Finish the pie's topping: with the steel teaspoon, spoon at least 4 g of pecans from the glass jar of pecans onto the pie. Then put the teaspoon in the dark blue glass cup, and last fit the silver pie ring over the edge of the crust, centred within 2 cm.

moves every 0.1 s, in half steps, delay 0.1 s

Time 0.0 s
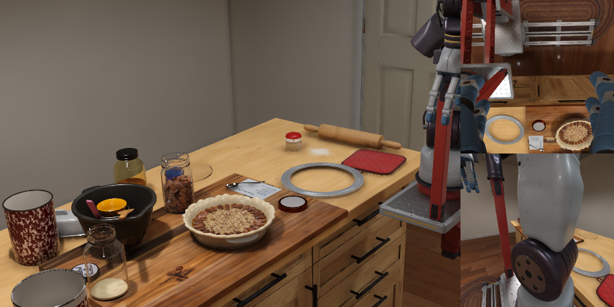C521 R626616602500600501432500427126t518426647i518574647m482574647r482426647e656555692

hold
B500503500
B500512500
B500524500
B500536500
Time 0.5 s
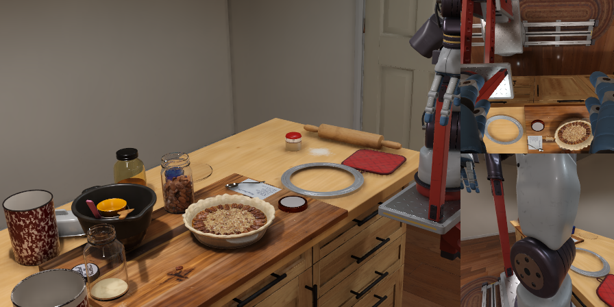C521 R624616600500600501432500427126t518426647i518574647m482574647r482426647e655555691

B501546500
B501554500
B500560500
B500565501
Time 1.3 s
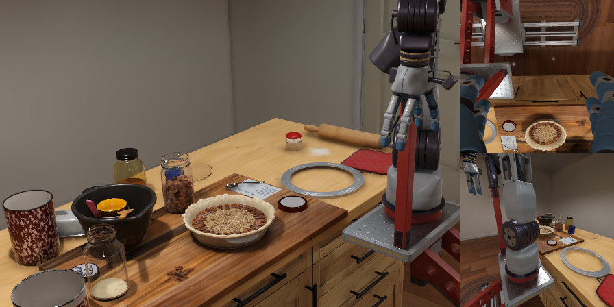C521 R590616565500600501432500427126t518426647i518574647m482574647r482426647e622555657

B501552500
B501543500
B500533500
B500522500
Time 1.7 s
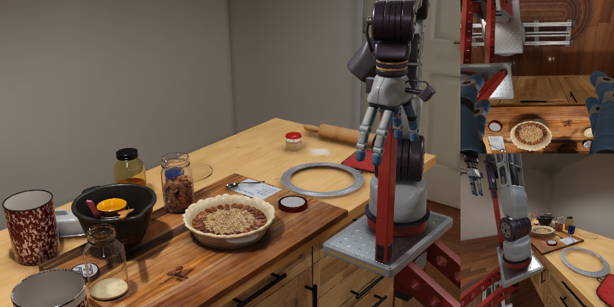C521 R576616549500600501432501427126t518426647i518574647m482574647r482426647e607555640

B500510500
hold
hold
hold
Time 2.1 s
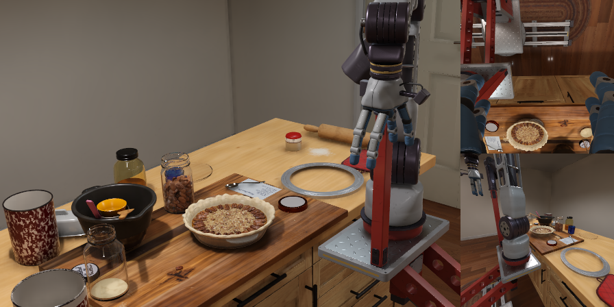C521 R573616546500600501432500427126t518426647i518574647m482574647r482426647e603555636

hold
hold
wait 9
R449500520500492500500t500503500i500498500m500498500r500502500
R396500543500482500500t500506500i500494500m500494500r500506500
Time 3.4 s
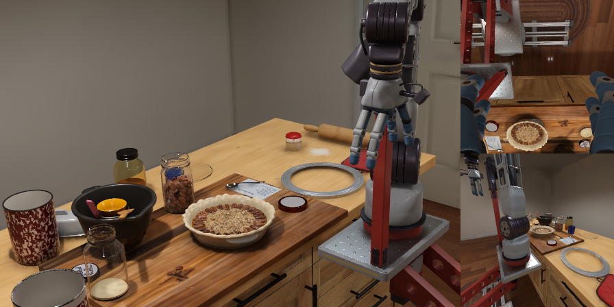C521 R573616546500600501432500427126t518426647i518574647m482574647r482426647e603555636

R373500553498480500500t500509500i500491500m500491500r500509500
R377500552498480500500t500510500i500489500m500489500r500511500
R376502558500478502500t500509500i500489500m500489500r500511500
R381504566500478502500t500507500i500489500m500489500r500511500
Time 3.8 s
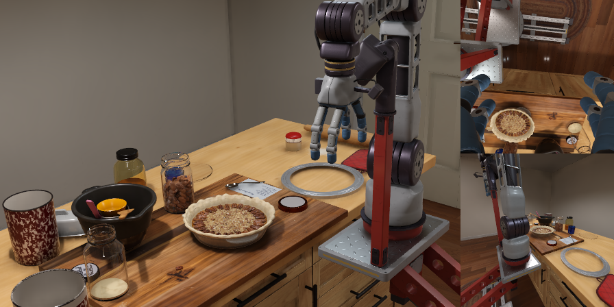C521 R550616556501600500443500418113t518435647i518565647m482565647r482435647e601555636

R389506577500480502500t500506500i500489500m500489500r500511500
R396508584500480502500t500505500i500489500m500489500r500511500
R401510591501480504500t500506500i500489500m500489500r500511500
R404512596503480504500t500507500i500489495m500489495r500511495
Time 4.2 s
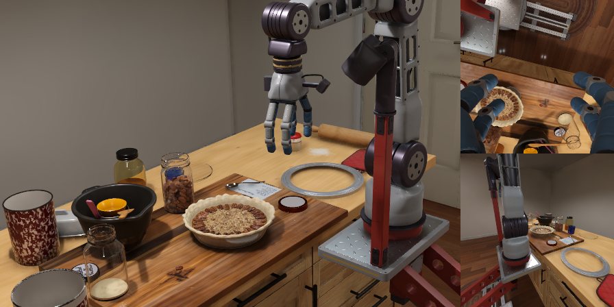C521 R526617572501600499456500410091t518444647i518551647m482551647r482449647e597556635

R411514601502480502500t500508500i500489491m500489491r500511491
R418520604502480502500t500509499i500489487m500489487r500511487
R429528611500480502500t500509495i500490487m500490487r500510487
R440534615502482502500t500509492i500490492m500490492r500510492
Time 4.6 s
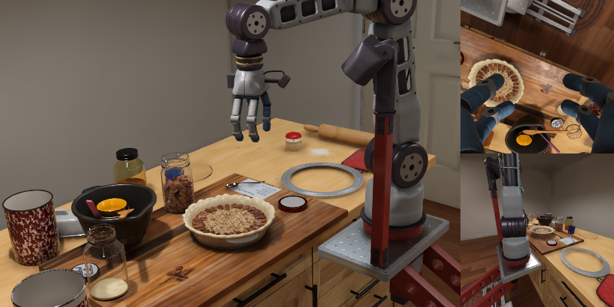C521 R507620593501600499469500405068t518453647i518537639m482537639r482463639e593556635

R448540620502482502500t500509489i500490496m500490496r500510496
R452544619502482502500t500509488i500490499m500490499r500510499
R457546620502482502500t500510491i500494499m500494499r500506499
R463548621502482502500t500509495i500495500m500495500r500505500
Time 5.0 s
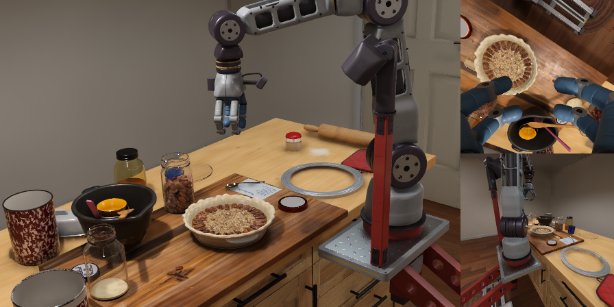C521 R496629618501600499482499402044t518465636i518525631m482525631r482475631e588556637

R473550622502482502500t500507499i500496500m500496500r500504500
R483554622502482502500t500506500
R493558623502484502500t500506500
R501562621502484500500t500503499i500498499m500498499r500502499
